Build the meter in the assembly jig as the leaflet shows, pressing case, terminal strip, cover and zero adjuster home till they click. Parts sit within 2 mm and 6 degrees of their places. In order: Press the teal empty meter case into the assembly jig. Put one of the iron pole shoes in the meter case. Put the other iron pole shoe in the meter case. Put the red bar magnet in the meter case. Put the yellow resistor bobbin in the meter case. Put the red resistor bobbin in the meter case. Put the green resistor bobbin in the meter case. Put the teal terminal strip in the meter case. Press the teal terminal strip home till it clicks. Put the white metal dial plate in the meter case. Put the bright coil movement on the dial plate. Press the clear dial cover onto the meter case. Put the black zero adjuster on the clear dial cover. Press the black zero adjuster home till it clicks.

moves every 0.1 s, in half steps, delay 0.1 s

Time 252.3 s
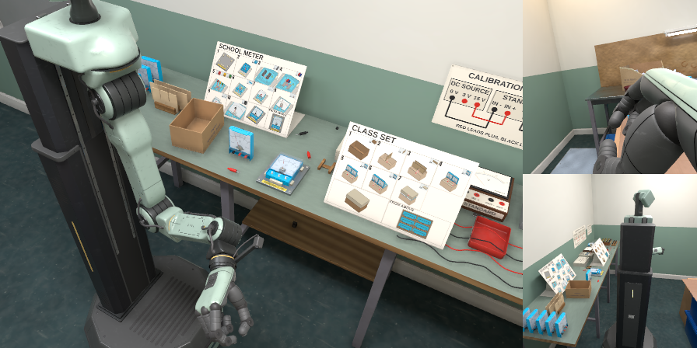C543 R495732362546555430443458429008t522537629i524576630m508553590r487548580e426755475

B500500512
B500500517
B500500522
B500500526
R499498502 B500500530
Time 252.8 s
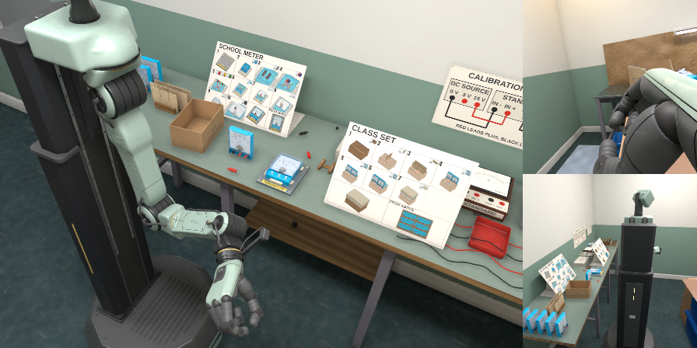C543 R503731368550555433447458426008t522537629i524576630m508553590r487548580e427755477

B500500534
B500500538
B500500542
R499500502 B500500545
B499500549
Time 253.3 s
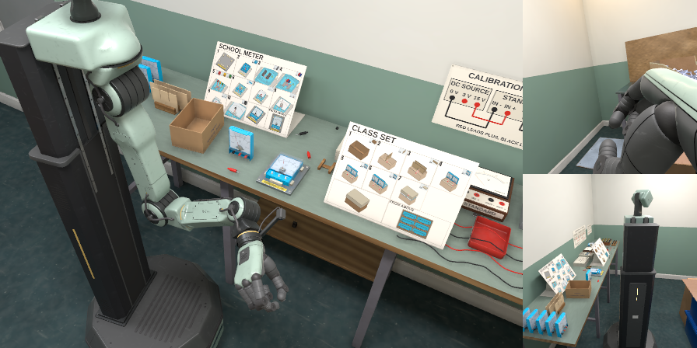C543 R521731386559555441458458419008t522537629i524576630m508553590r487548580e430755481

B499500552
B500500555
B500500558
R502500501 B500500561
B500500563
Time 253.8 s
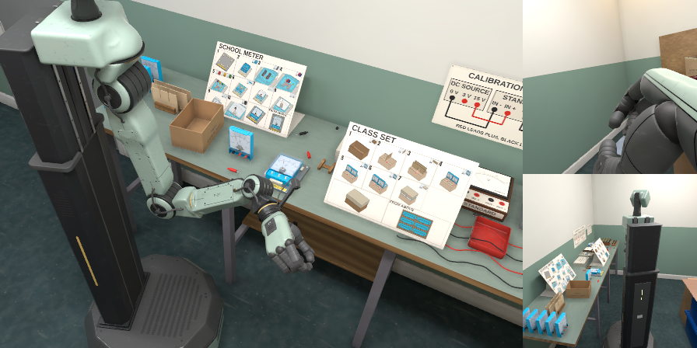C543 R541731415570555455477458412008t522537629i524576630m508553590r487548580e432755489

B500500564
B500500566
B500500567
B500500568
B500500569
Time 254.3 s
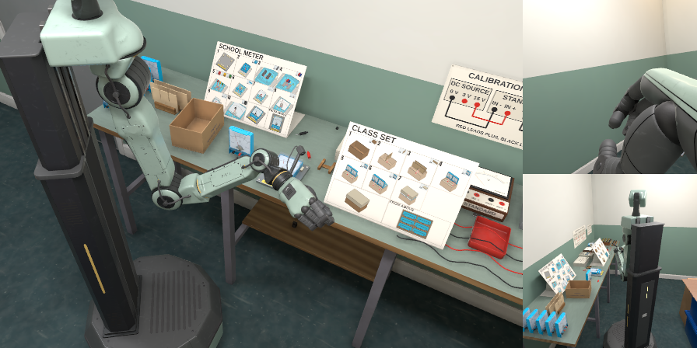C543 R557731455579555474500458409008t522537629i524576630m508553590r487548580e433755498

B500500570
B500500569
B500500568
B500500568
B500500567
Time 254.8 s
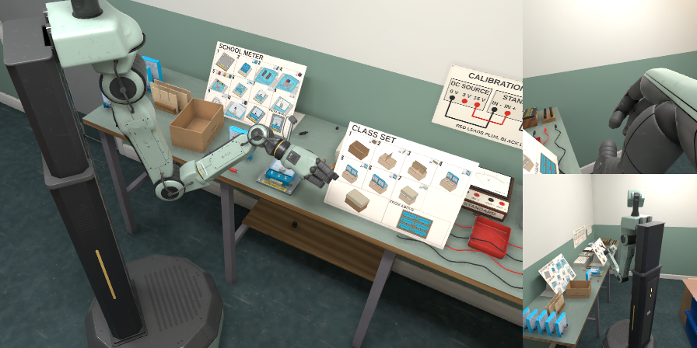C543 R563731500583555496524458412008t522537629i524576630m508553590r487548580e431755508

B500500565
B500500564
B500500562
B500500560
B500500557
